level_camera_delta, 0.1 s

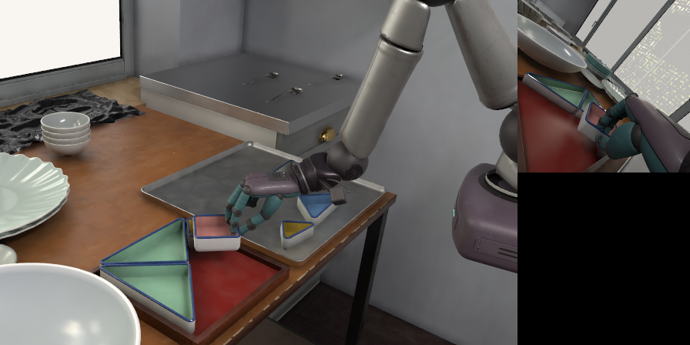R 8 529 882, -45 89 -6, -88 -45 -13, 0, tips 15 39 124, 23 54 125, 7 54 125, -10 42 56, -22 42 51. Base. Camera 1435, 4 42 90, 100 -8 0

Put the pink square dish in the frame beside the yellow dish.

R498503493500497501499t502513496i499494497m499493496r500500500l501500500 B500500500
